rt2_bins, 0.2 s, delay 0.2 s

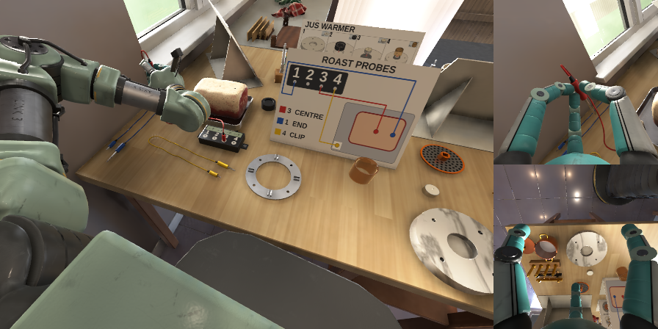R 334 -432 1122, 0 0 -100, 42 91 0, 142, tips 0 -82 147, 71 41 147, -71 41 147. L 525 537 1107, 47 88 4, 88 -47 0, 8, tips 0 15 147, 7 -7 145, -8 -7 144. Base. Head 25 51. Camera 93 27 1417, 57 27 -78, 43 -90 0

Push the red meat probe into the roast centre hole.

0 128 128 128 128 128 128 0 128 128 128 128 128 128 128 128 128 128 128 128 128 128 128 255 128 128 128 128 128 128 128 128 128 126 161 105 128 128
